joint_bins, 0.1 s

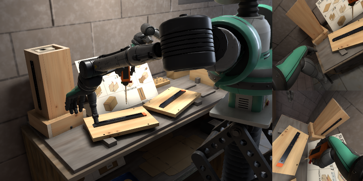R joints 53 16 -44 97 47 -81 5, 514 33 1062, 4 3 -100, 67 74 5, 37, tips 15 19 124, 21 71 125, 4 71 125, -12 71 122, -28 89 109. L joints 34 110 -47 121 97 -34 3, 395 399 1039, -1 -1 -100, -97 26 1, 96, tips 15 12 123, 21 -106 124, 4 -106 125, -13 -107 122, -28 -104 102. Torso joints 341. Base. Camera -207 944 1454, 54 -75 -38, -82 -58 -3

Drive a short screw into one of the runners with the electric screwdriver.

133 116 124 114 131 131 120 60 128 128 128 128 128 128 128 128 128 128 128 128 128 128 128 128 128 128 128 128 128 128 255 128 128 128 128 128 128 128 128 128 128 128 128 128 128 128 128 128 128 128
